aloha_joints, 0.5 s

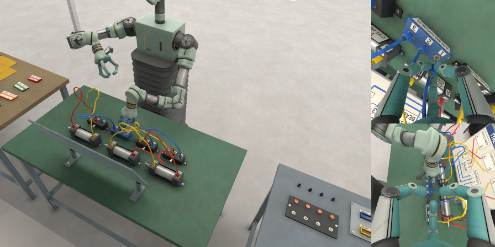R joints 73 48 -53 128 -118 78 -100, 463 -72 350, 33 70 -64, 90 -43 0, 27, tips 0 -22 133, 19 11 133, -19 11 132. L joints 42 11 -37 96 76 -131 69, 568 73 92, 32 -12 -94, -88 33 -34, 9, tips 0 11 145, 11 -5 145, -13 -7 146. Torso joints 437. Base. Camera 1390 814 1234, -64 -28 -71, -45 89 6
[0.734, 0.184, -0.639, 1.680, 1.318, -2.280, 1.202, 0.06, 0.000, 0.011, 0.145, 0.011, -0.005, 0.145, -0.013, -0.007, 0.146, 1.269, 0.838, -0.930, 2.233, -2.052, 1.369, -1.743, 0.19, 0.000, -0.022, 0.133, 0.019, 0.011, 0.133, -0.019, 0.011, 0.132, 0.437, 0.000, 0.000, 0.000]

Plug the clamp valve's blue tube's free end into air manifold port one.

[0.728, 0.176, -0.646, 1.655, 1.272, -2.242, 1.171, 0.15, 0.000, -0.012, 0.129, -0.020, 0.012, 0.119, 0.019, 0.011, 0.119, 1.269, 0.838, -0.930, 2.232, -2.052, 1.368, -1.743, 0.19, 0.000, -0.021, 0.133, 0.019, 0.011, 0.133, -0.018, 0.010, 0.133, 0.437, 0.000, 0.000, 0.000]
